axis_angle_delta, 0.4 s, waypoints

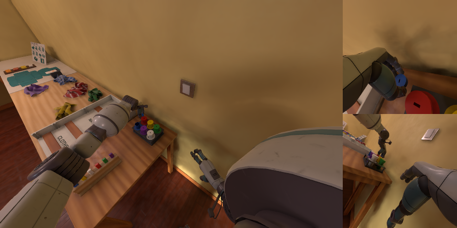R 279 -308 73, 57 -10 -82, 80 -14 58, 119, tips 21 -14 152, 30 130 154, 6 130 154. L 856 -182 59, 0 0 -100, -90 43 0, 36, tips 21 -28 153, 34 -84 155, 8 -86 154. Camera 135 -43 742, 61 -37 -70, -52 -85 0

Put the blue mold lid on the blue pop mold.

right position: -0.1 0.0 0.0; rotation: -0.72 0.66 -0.20 0.1; thumb: 0.0 0.0 0.0; index: 0.0 0.0 0.0; middle: 0.0 0.0 0.0
left position: -4.1 2.5 6.4; rotation: -0.01 0.01 1.00 23.8; gripper: 2.2; thumb: 0.3 -2.9 -0.8; index: -0.2 1.4 -0.4; middle: 0.1 1.3 -0.5
